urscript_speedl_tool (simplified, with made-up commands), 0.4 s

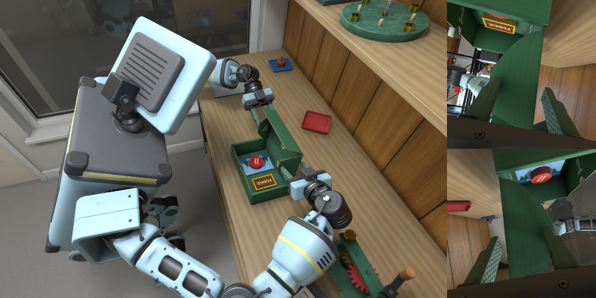R 195 652 451, -22 42 88, -97 3 -26, 55. L 135 653 661, 30 42 -86, 95 -2 32, 55. Base. Camera 816, -3 77 64, 100 4 0

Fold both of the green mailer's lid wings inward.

right: speedl(in_tool([-0.024, 0.000, 0.064, -0.04, -0.01, -0.01]), a=5)
right: rq_move(127)
left: speedl(in_tool([-0.024, -0.002, 0.068, 0.04, 0.00, 0.04]), a=5)
left: rq_move(127)
set_base([0.000, 0.000, 0.000])
